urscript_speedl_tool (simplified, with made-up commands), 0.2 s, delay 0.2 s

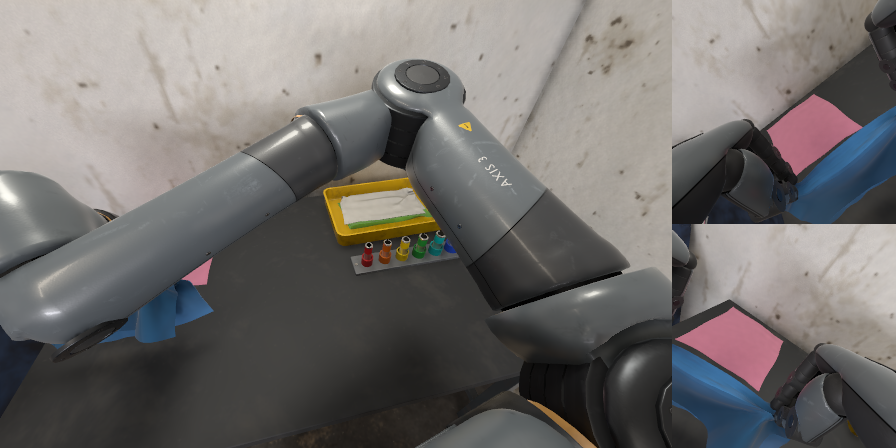R -275 325 239, -5 100 1, -16 -1 99, 0, tips 14 39 121, 24 48 124, 6 54 123, -13 47 121. L -453 331 207, 4 100 2, 17 2 -99, 0, tips 17 -36 123, 24 -49 124, 6 -44 123, -13 -48 121. Base. Camera 1313, 0 68 74, 100 0 0

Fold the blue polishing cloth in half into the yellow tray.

right: speedl(in_tool([0.000, 0.000, 0.000, 0.00, 0.00, 0.00]), a=5)
right: rq_move(255)
right: set_thumb([0.000, 0.000, 0.000])
right: set_index([0.000, 0.000, 0.000])
right: set_middle([0.000, 0.000, 0.000])
right: set_ring([0.000, 0.000, 0.000])
left: speedl(in_tool([0.002, -0.002, -0.001, 0.00, 0.00, 0.00]), a=5)
left: rq_move(255)
left: set_thumb([0.000, 0.000, 0.000])
left: set_index([0.000, 0.000, 0.000])
left: set_middle([0.000, 0.000, 0.000])
left: set_ring([0.000, 0.000, 0.000])
set_base([0.000, 0.000, -0.51])
